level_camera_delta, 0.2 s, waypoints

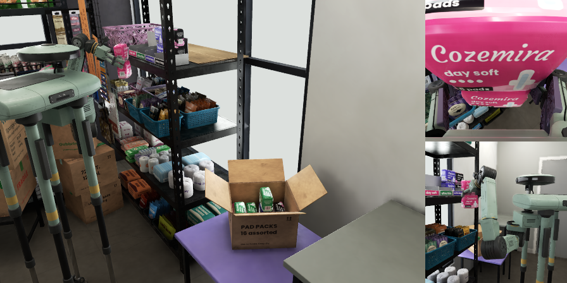R -484 349 1889, 89 46 -3, -3 0 -100, 87. Base. Camera 1641, -1 40 92, 100 2 0

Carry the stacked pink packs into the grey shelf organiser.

R480469543500482500499 B500500500
